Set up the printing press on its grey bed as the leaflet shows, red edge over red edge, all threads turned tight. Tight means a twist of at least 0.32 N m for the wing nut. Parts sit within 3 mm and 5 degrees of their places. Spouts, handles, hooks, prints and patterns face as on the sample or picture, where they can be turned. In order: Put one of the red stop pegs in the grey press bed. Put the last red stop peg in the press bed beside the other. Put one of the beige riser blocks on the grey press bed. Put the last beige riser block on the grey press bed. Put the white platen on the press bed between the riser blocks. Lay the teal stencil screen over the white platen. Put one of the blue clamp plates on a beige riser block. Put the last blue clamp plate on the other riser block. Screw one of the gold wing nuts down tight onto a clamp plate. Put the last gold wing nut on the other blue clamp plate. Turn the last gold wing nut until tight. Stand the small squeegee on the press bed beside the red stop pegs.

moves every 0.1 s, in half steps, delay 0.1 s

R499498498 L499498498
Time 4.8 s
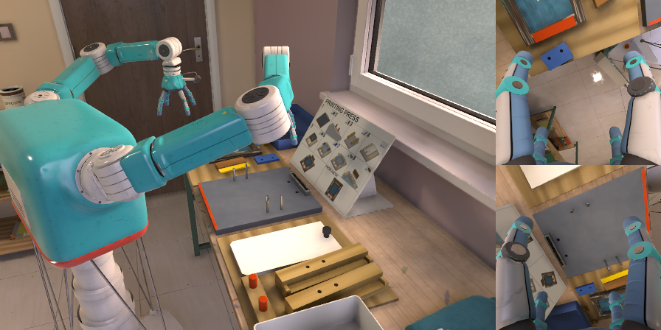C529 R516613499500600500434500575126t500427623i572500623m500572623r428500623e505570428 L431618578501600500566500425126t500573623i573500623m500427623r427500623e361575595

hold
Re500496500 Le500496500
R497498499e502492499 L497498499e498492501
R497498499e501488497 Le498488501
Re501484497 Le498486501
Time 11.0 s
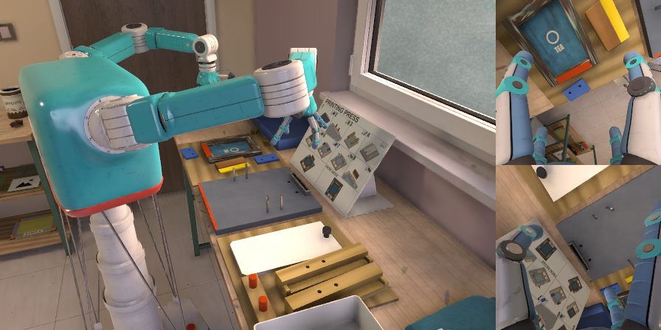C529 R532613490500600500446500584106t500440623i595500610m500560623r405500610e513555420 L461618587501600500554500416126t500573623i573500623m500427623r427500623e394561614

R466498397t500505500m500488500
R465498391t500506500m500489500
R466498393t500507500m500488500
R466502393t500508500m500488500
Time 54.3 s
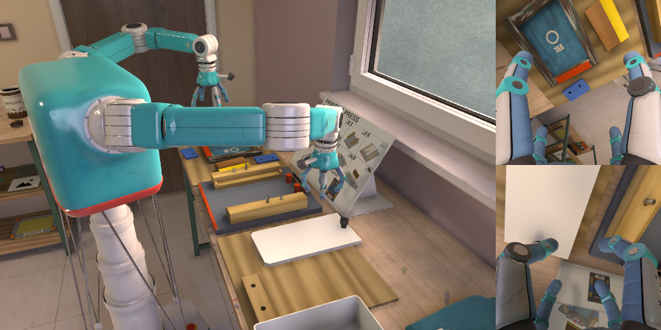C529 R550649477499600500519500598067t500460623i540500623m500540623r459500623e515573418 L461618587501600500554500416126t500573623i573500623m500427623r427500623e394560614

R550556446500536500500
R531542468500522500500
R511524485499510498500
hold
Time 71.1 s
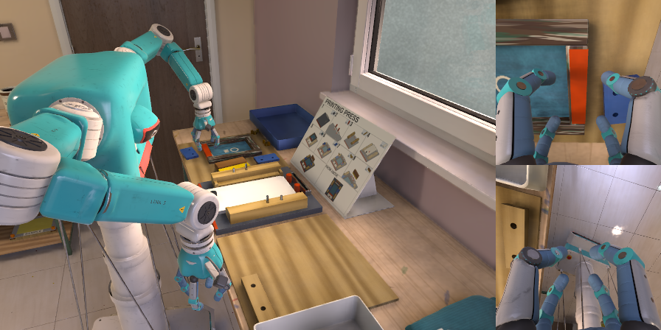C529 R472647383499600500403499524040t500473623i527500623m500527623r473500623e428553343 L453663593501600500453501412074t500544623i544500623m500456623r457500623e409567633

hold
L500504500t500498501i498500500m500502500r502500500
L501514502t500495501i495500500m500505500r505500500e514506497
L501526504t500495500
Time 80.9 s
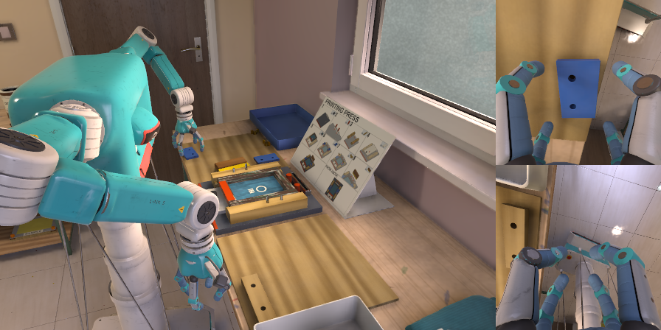C529 R472647383499600500403499524040t500473623i527500623m500527623r473500623e427553343 L434667595501600500466500406104t500559623i559500623m500441623r441500624e392568634

L499508498500498500500
L500516500i495500500m500504500r504500500
L500520500i495500500m500504500r504500500
L500516500i495500500m500505500
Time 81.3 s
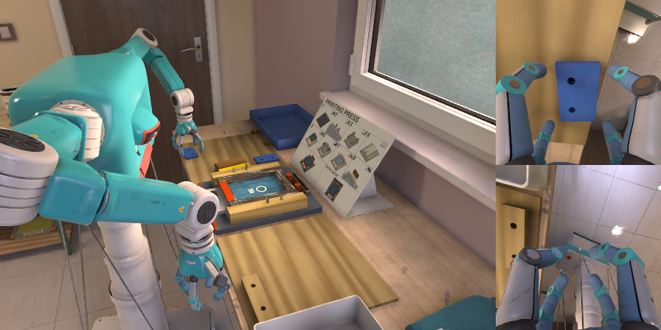C529 R472647383499600500403499524040t500473623i527500623m500527623r473500623e427553343 L434669595501600500467500406096t500553623i555500623m500445623r444500624e393571635

L500510500t500499500i495500500r504500500
L498504501t500498500i495500500m500505500r504500500
Lt500497500i495500500m500505500r504500500
Lt500497500i495500500m500505500r504500500
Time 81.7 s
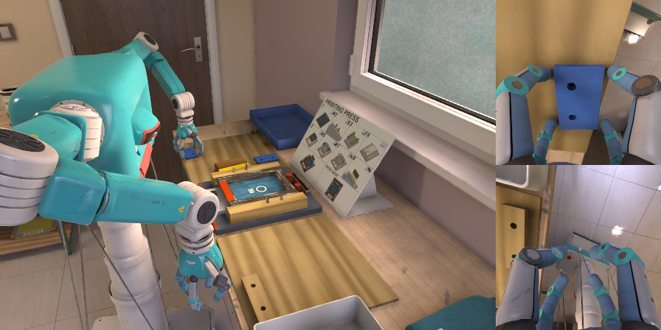C529 R472647383499600500403499524040t500473623i527500623m500527623r473500623e427553343 L435672595501600500467500406089t500552623i549500623m500449623r448500624e393574635

Lt500497500i495500500m500505500r504500500
L500498500t500497500i495500500m500505500r504500500
Lt500497500i495500500m500505500r504500500
Lt500496500i495500500m500505500r504500500
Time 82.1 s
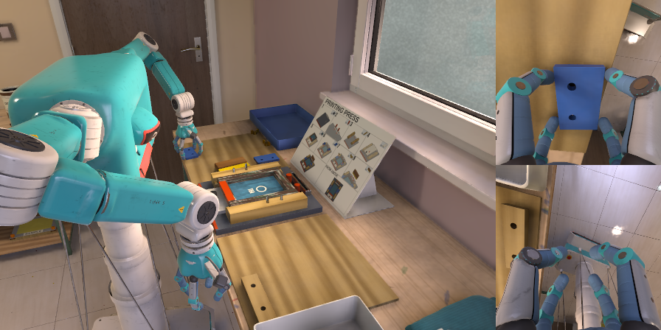C529 R472647383499600500403499524040t500473623i527500623m500527623r473500623e427553343 L434672595501600500467500406080t500548623i544500623m500455623r453500624e393574635

Lt500499500i499500500m500501500r500500499
Lt500496500i493500499m500507499r506500499
Lt500491499i487500498m500514498r514500498
L500496500t500487498i482500496m500519496r519500497
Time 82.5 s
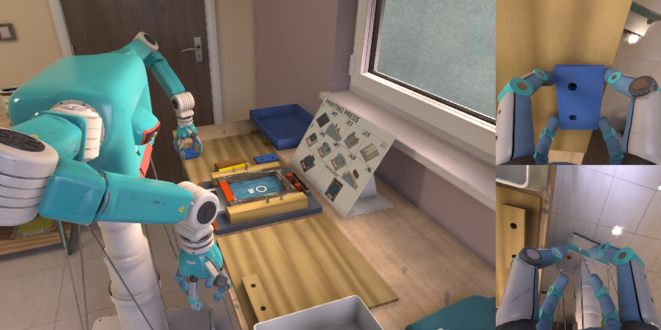C529 R472647383499600500403499524040t500473623i527500623m500527623r473500623e427553343 L435672595501600500467500406077t500547623i542500623m500457623r454500623e393574635

L499484498m500517497
L504468494500496500500
L516442481500486500500t500489499
L531420464500476500500
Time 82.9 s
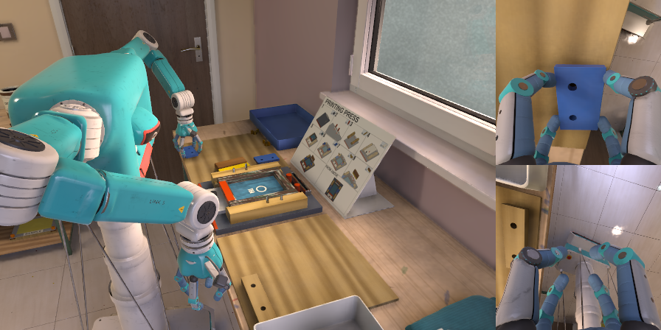C529 R472647383499600500403499524040t500473623i527500623m500527623r473500623e427553343 L435669594501600500468500405073t500545623i540500623m500459623r456500623e393572635

L550414441500462500500
L568418423500448500500e556574499
L577440413500442500500
L577466411500440500500
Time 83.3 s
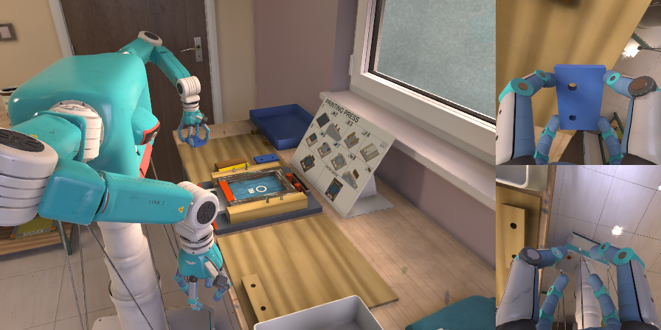C529 R472647383499600500403499524040t500473623i527500623m500527623r473500623e427553343 L446652582501600500495500400073t500545623i540500623m500459623r456500623e400576635

R500498500 L580484408500440500500
L580494408500440500500
L580498408499440498500
L577498407499440498500e608536420
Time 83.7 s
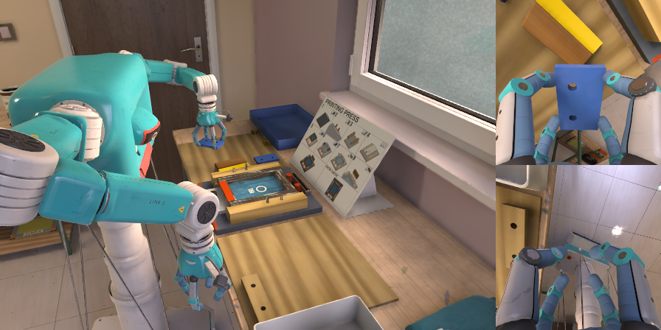C529 R472647383499600500403499524040t500473623i527500623m500527623r473500623e427553343 L463648562501600500539499408073t500545623i540500623m500459623r456500623e425600625

L579498406500440500500e608502420
L576496410500442500500e596494421
L566500422499448498500
L552502436499456498500e551504439
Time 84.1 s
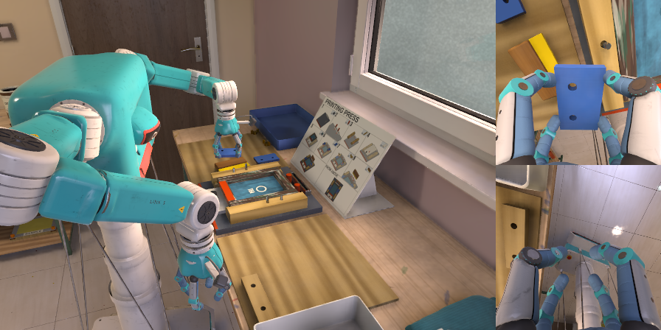C529 R472647383499600500403499524040t500473623i527500623m500527623r473500623e427553343 L480648542500600500575500434073t500545623i540500623m500459623r456500623e448604607

L532508461499472498500e530494462
L516514481499486498500e513494484
Le503498497
L499500498
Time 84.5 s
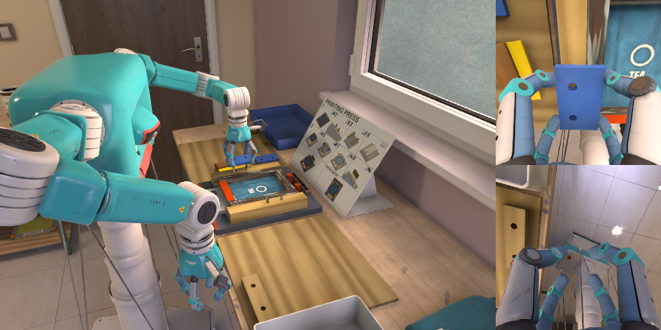C529 R472647383499600500403499524040t500473623i527500623m500527623r473500623e427553343 L489650533501600500588499453073t500545623i540500623m500459623r456500623e456603598

hold
L498496501500500500500
hold
hold
